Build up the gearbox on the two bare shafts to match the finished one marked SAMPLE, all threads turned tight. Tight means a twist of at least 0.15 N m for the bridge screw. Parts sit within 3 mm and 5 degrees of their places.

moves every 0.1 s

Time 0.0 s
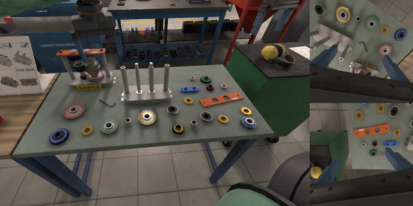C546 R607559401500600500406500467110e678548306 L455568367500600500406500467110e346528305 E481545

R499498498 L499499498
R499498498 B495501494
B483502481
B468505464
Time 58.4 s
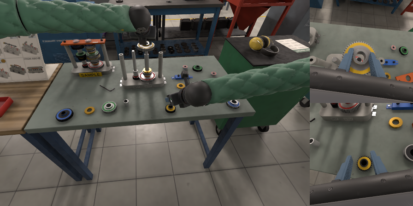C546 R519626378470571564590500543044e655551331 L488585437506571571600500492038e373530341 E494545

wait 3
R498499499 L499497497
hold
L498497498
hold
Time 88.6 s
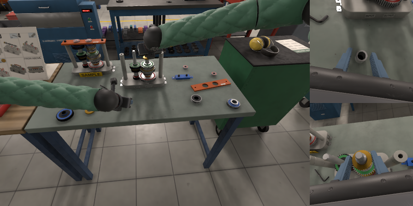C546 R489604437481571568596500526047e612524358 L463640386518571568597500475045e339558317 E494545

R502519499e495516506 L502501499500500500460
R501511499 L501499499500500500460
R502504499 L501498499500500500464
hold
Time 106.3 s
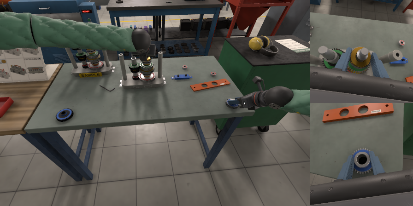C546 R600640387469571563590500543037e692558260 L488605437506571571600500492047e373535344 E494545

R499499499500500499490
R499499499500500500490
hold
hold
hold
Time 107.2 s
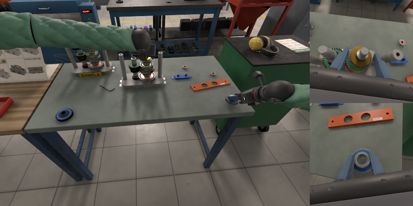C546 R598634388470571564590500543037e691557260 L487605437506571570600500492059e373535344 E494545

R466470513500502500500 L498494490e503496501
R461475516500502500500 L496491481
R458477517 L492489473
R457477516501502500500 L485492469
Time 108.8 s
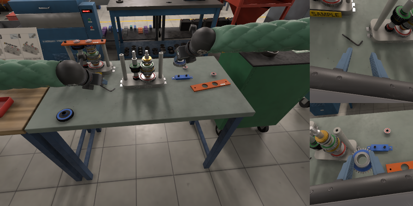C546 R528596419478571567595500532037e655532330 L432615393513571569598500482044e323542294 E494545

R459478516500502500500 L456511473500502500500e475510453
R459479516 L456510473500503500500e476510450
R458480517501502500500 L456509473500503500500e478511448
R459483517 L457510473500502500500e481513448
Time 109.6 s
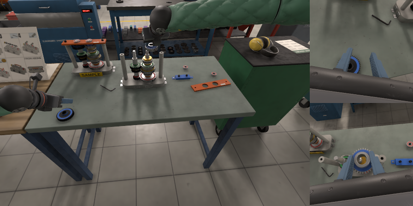C546 R494585435481571568596500528037e623523353 L396625372518571569597500476044e306551246 E494545

R482498508 L480505486500501501500
R488498505 L487503491
R496498502 L494501495
hold
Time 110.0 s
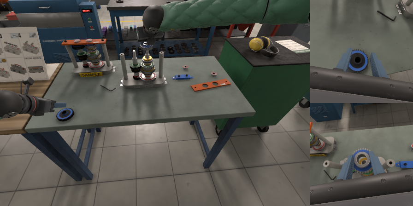C546 R489585437481571568596500527037e617524357 L391626369518571568597500475044e304553236 E494545

R501498499
L501498499
hold
hold
R503498498
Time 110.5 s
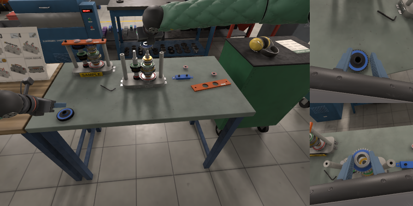C546 R489585437481571568596500527037e616524357 L391626369517571568597500475044e304553236 E494545

R504498498e496500502 L503498500
R504497499
R502497499
hold
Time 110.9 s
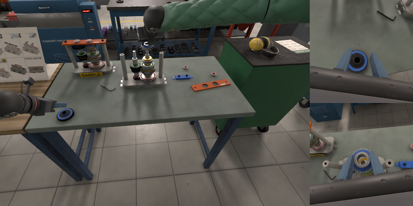C546 R489585437481571568596500527037e617523356 L391626369517571568597500475044e304553237 E494545

hold
R501504498 L500506499
R501511498 L500513499
R501516499 L500519499
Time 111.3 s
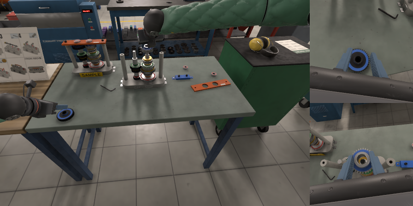C546 R489589437481571568596500527037e617525357 L391630369517571568597500475044e304554238 E494545

R501516499 L500521500
R501516499e494510505 L500519500
R501515498e493509505 L500515499
R501513498500501500500e494510505 L500510498
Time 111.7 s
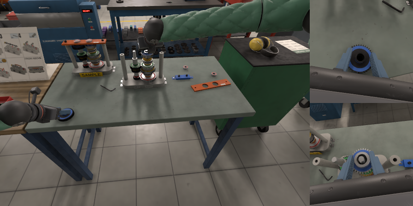C546 R489597437481571568596500527037e616528358 L391639369517571568597500475044e305555240 E494545

R502511499e493509505 L501505499
R502504499
L501499499
hold
L501498499500500500460
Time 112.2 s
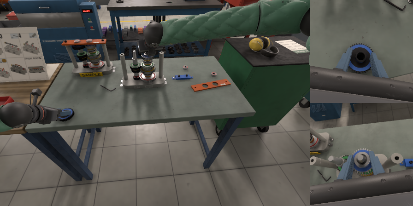C546 R489599437481570569596500526037e616530358 L391640369518571568597500475044e305556241 E494545

L501498499500500500460
L501498499500500500460
L501498499500500500471
hold
hold
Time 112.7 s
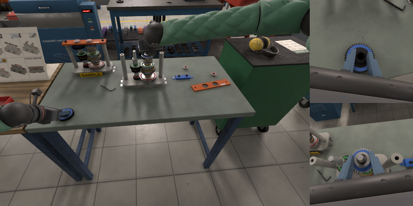C546 R489599437481570569596500526037e616530358 L391640369518571568597500475027e305556241 E494545

hold
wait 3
R502500499499500500511 L502491500
L503483501
L508474505
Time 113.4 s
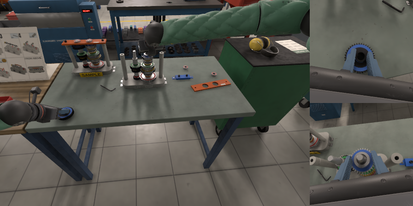C546 R489599437481571568596500526048e616530358 L391637369518571568597500475027e305555241 E494545

R501498497 L515469509
R503495490 L523469516500499500500
R507491483 L528473522501498500500
R514491478 L530477523501498500500
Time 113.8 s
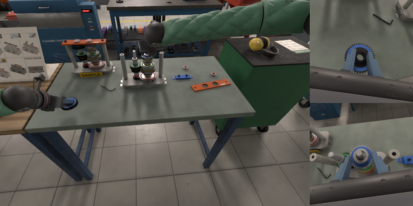C546 R491598433481571568597500526048e619530357 L400626376517571568597500476027e306552251 E494545

R522493477500499500500e519498490 L531477523500498500500
R534500486e527502486 L531476523500498500500
R544508496500498500504e534508482 L532475523501498500500
R549515501500497500500e536514480 L532476523501498500500
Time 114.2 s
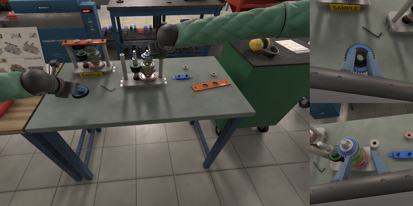C546 R504598428480571568596500528052e632530350 L413617387515571569598500479027e311547269 E494545

R549515502e535514479 L531477523
R550515503500498500500e533513478 L530476523501498500500
R548514503500497500500e532513477 L530476522
R548513503e528512478 L530476522500498500500
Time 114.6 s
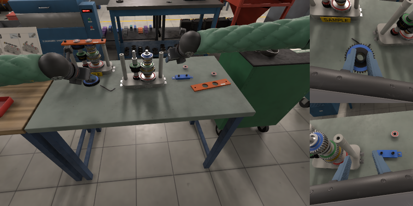C546 R524605429478571567595500532052e647535338 L425608397513571569598500482027e318542285 E494545

R549514504500498500500e527511477 L530476523500498500500
R548514507500498500500e523511479 L531477523501498500500
R548514510500498500500e521511480 L531477523501498500500
R547514513500498500500e517509483 L530476523
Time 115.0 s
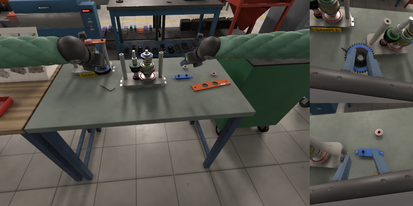C546 R545612432476571566594500535052e660539327 L438598408511571570599500485027e328536301 E494545

R546514514500498500500e513507486 L529477522500499500500
R545514516500497500500e511507488 L530477523500498500500
R545513517e508506491 L531478523501498500500
R544512518501498500500e505503494 L531481523501498500500
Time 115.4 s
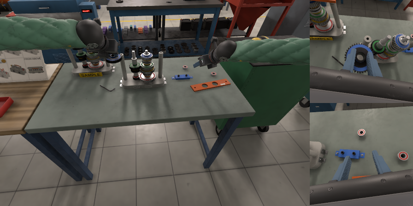C546 R565619440473571565593500538052e666542318 L451590418509571570599500487027e339530315 E494545

R543513518501498500500e503503496 L530484524500498500500
R543512519500498500500e501503499 L530487524500498500500
R542512519500498500500e499503502 L529490522501498499500
R536510516500498500500e497503505 L525493518
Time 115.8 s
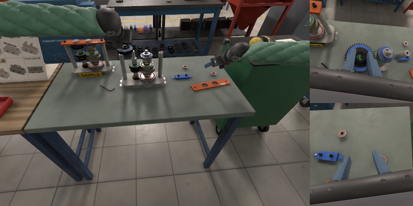C546 R584625448471571564591501541052e669542314 L464585429507571570600500491027e353526326 E494545

R529508512e496504506 L519497514501499500500
R520504508501499499500e495502507 L512498510
R513502505 L508499506
R506499501
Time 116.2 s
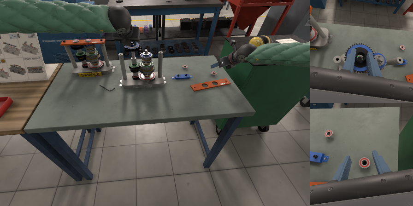C546 R594629453470571564590500543052e669543314 L471585434506571570600500491027e359526331 E494545

R501498499
L499497498
hold
hold
hold
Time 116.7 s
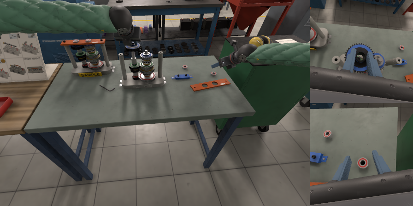C546 R594629453470571564590500543052e669543314 L471585435506571571600500491027e360526332 E494545

R498498498 L498498498
R496498498 L497498498
R496498498
hold
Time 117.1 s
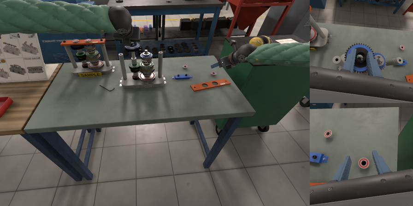C546 R594629453470571564590500543052e669543314 L471585435506571571600500491027e359526332 E494545

L499497498
hold
R499499498 L499498498
R498506498 L499504498
R498513499 L499511499
R498519499 L499515499e508510508
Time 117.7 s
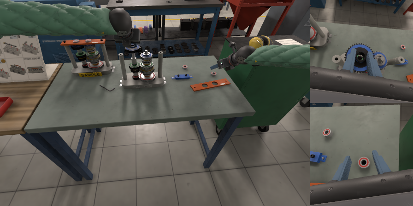C546 R593632453470571564590500543052e668544315 L471588435506571570600500491027e359528332 E494545

R497521499 L499515499
R498518498500500500500 L500514498
R499515498 L499515498
R499509498 L499513498
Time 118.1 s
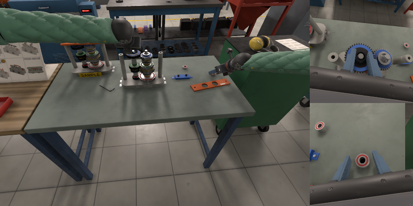C546 R593641453470571564590500543052e667548317 L471596434506571570600500491027e360532333 E494545

R499505498 L499509498500499500500
R499501498 L499503498
R499499498
hold
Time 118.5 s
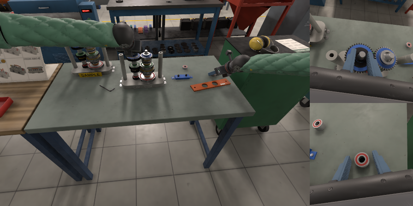C546 R593643453470571564590500543052e667549317 L471599434505571571600500492027e360534334 E494545

R499498499500500500460
R499498499500500500460
R499498498500500500460
R499498498500500500460
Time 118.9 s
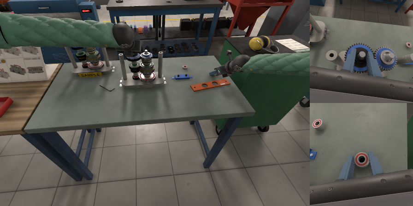C546 R593643453470571564590500543034e667549317 L471599435505571570600500492027e360534334 E494545

R499498498500500500466
hold
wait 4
R498488499e493495509 L499500499500500500511
R494477498
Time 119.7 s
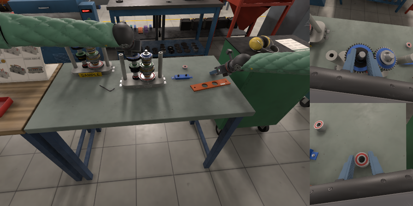C546 R593640453469571564590500543034e667547317 L471599435505571571600500492027e360534334 E494545

R482468496
R470466494500501500500 L499499497
R460467493500502500500e488491515 L498495490e502498501
R455471492500502500500e484491519 L497492482e498496498
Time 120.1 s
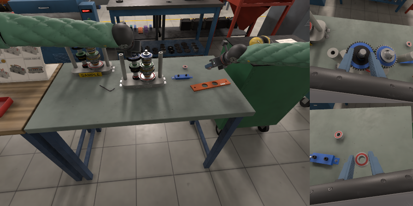C546 R579627451471571564591501541034e666543318 L471598432505571570600500492038e359533333 E494545

R452471491500502500500e482491521 L494491474500501500500e491497493
R453472491500502500500e481493522 L489496470e485501489
R454472492500502500500e480492522 L479508472500503500500e479508485
R453472492e478491524 L471521476500505500500e473516480
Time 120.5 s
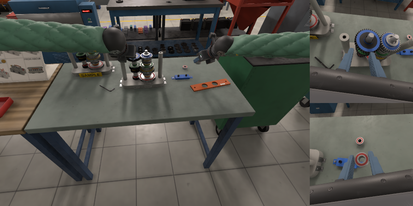C546 R560616448473571565592501538034e661539324 L464600421508571570599501489038e351532327 E494545

R452472492500502500500e476490524 L464528485500505500500e472520479
R453473492e475490524 L462529495500505500500e476520480
R453472492500502500500e473489525 L462530503499505500500e480519482
R455472492e472488525 L465526509500505500500e485517485
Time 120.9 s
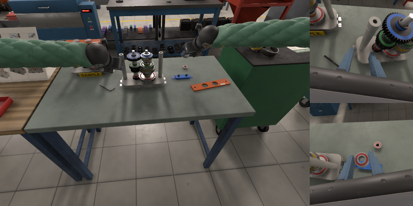C546 R540604445475571566593501536034e653534332 L449613420513571569598500481038e340540317 E494545

R455472492500502500500e470487525 L471521511500505500500e489513489
R455473492500502500500e468488525 L476518510500504500500e494510494
R453474492500502500500e466489525 L483511508500503499500
R453475492500502500500e463488525 L488506506
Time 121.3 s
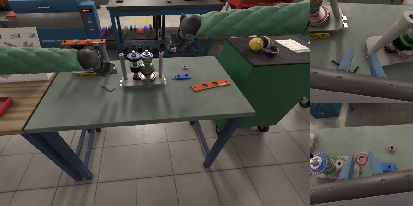C546 R520593442477571566595501533034e641527341 L440620424517571568597500476038e335543312 E494545

R452478491e460488525 L494503502500501500500
R451482491501502500500e459491525
R450487491501502500500e457494525
R448491491500502500500e452496526
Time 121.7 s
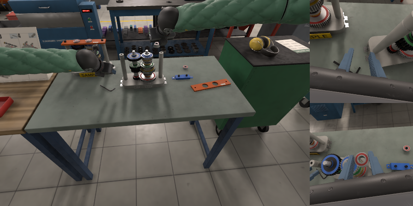C546 R498587439479571567595500530034e626521350 L439621425518571568597500475038e335544311 E494545

R449496491500502500500e453499524
R449499491500502500500e452501523
R455501491e455503520
R465501493501501501500e464504515
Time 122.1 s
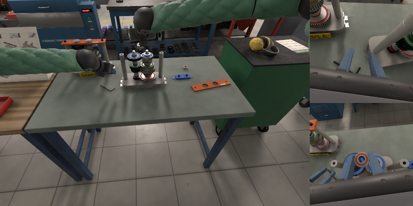C546 R480587436481571568596500528034e608519358 L439621425518571568597500475038e335544311 E494545

R475501494501501501500
R485500496
R493499498
hold
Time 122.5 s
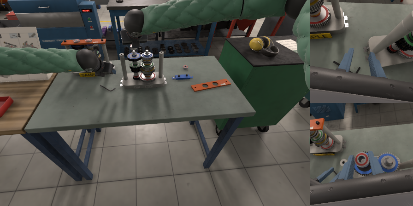C546 R472588435481571568596500527034e601520361 L439621425518571568597500475038e335544311 E494545

hold
hold
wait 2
R503498499 L502498499
R504498499 L503498499
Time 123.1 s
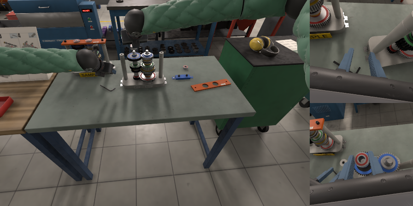C546 R472588435481571568596500527034e601520361 L440621425518571568597500475038e335544311 E494545

hold
hold
hold
R500503499
R500507500
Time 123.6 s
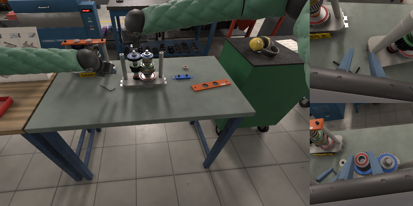C546 R472589435481571568596500527034e601520361 L440621425518571568597500475038e335544311 E494545

R501509500
R501508499
R501508499
R502507499
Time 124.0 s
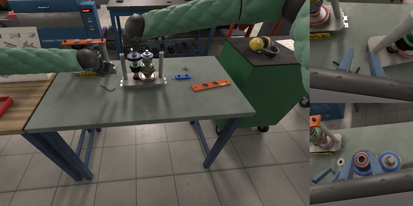C546 R472593435481571568596500527034e601523362 L440621425518571568597500475038e335544311 E494545

R502507499e492507504
R502506499
R502503499
hold
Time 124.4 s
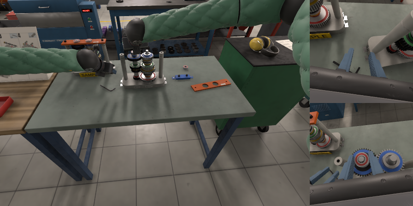C546 R472596435481570568596500527034e600524362 L440621425518571568597500475038e336544311 E494545

hold
R502500499499500500512
hold
hold
hold
